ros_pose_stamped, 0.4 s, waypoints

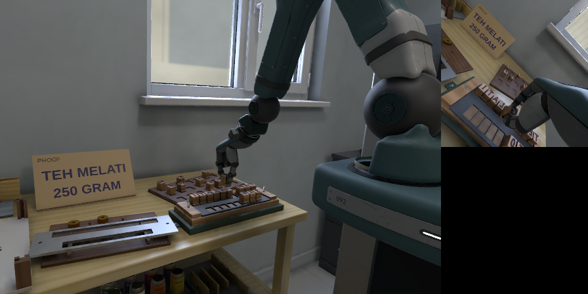R 87 -423 118, 0 -1 -100, 3 -100 1, 8, tips 15 31 124, 15 63 125, 7 45 63. Base. Camera 558 213 365, -56 -80 -20, -82 56 5
pose: {position: {x: 0.0869, y: -0.4232, z: 0.1179}, orientation: {x: 1.000, y: 0.013, z: 0.000, w: 0.003}}
gripper: {position: 0.0082}
thumb: {thumb_x: 0.0149, thumb_y: 0.0307, thumb_z: 0.1237}
index: {index_x: 0.0154, index_y: 0.0630, index_z: 0.1247}
middle: {middle_x: 0.0067, middle_y: 0.0447, middle_z: 0.0629}
base: {forward: 0.0000, left: 0.0000, turn_left: 0.000}

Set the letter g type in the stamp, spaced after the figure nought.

pose: {position: {x: 0.0753, y: -0.4038, z: 0.1034}, orientation: {x: 1.000, y: 0.000, z: -0.002, w: -0.001}}
gripper: {position: 0.0000}
thumb: {thumb_x: 0.0161, thumb_y: 0.0387, thumb_z: 0.1213}
index: {index_x: 0.0166, index_y: 0.0546, index_z: 0.1223}
middle: {middle_x: 0.0067, middle_y: 0.0442, middle_z: 0.0631}
base: {forward: 0.0001, left: 0.0000, turn_left: 0.000}
